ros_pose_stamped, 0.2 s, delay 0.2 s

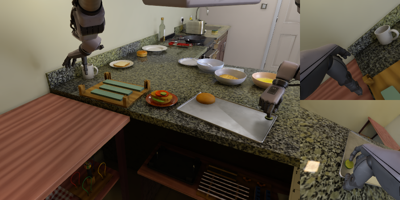R -8 -533 16, -5 -5 -100, -5 100 -5, 24, tips 15 19 109, 23 73 110, 5 44 74, -11 40 66, -27 38 60. L 734 152 163, 18 14 -97, -87 -45 -22, 96, tips 15 12 123, 26 -105 124, 5 -106 125, -16 -106 122, -40 -102 103. Base. Camera -383 378 530, 75 -47 -47, -53 -85 -1
right_pose: {position: {x: -0.0083, y: -0.5332, z: 0.0160}, orientation: {x: 0.025, y: -0.999, z: 0.026, w: 0.024}}
right_gripper: {position: 0.0243}
right_thumb: {thumb_x: 0.0155, thumb_y: 0.0193, thumb_z: 0.1087}
right_index: {index_x: 0.0233, index_y: 0.0734, index_z: 0.1098}
right_middle: {middle_x: 0.0050, middle_y: 0.0436, middle_z: 0.0744}
right_ring: {ring_x: -0.0113, ring_y: 0.0400, ring_z: 0.0656}
right_little: {little_x: -0.0271, little_y: 0.0379, little_z: 0.0596}
left_pose: {position: {x: 0.7340, y: 0.1516, z: 0.1632}, orientation: {x: -0.850, y: 0.515, z: -0.040, w: 0.106}}
left_gripper: {position: 0.0960}
left_thumb: {thumb_x: 0.0150, thumb_y: 0.0120, thumb_z: 0.1231}
left_index: {index_x: 0.0259, index_y: -0.1054, index_z: 0.1244}
left_middle: {middle_x: 0.0050, middle_y: -0.1062, middle_z: 0.1253}
left_ring: {ring_x: -0.0161, ring_y: -0.1064, ring_z: 0.1217}
left_little: {little_x: -0.0397, little_y: -0.1020, little_z: 0.1032}
base: {forward: 0.0000, left: 0.0000, turn_left: 0.000}

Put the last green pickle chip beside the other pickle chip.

right_pose: {position: {x: -0.0023, y: -0.5373, z: 0.0104}, orientation: {x: -0.035, y: -0.999, z: 0.033, w: 0.002}}
right_thumb: {thumb_x: 0.0156, thumb_y: 0.0194, thumb_z: 0.1087}
right_index: {index_x: 0.0236, index_y: 0.0735, index_z: 0.1097}
right_middle: {middle_x: 0.0050, middle_y: 0.0437, middle_z: 0.0745}
right_ring: {ring_x: -0.0115, ring_y: 0.0400, ring_z: 0.0657}
right_little: {little_x: -0.0272, little_y: 0.0379, little_z: 0.0597}
left_pose: {position: {x: 0.7341, y: 0.1517, z: 0.1633}, orientation: {x: -0.850, y: 0.515, z: -0.040, w: 0.107}}
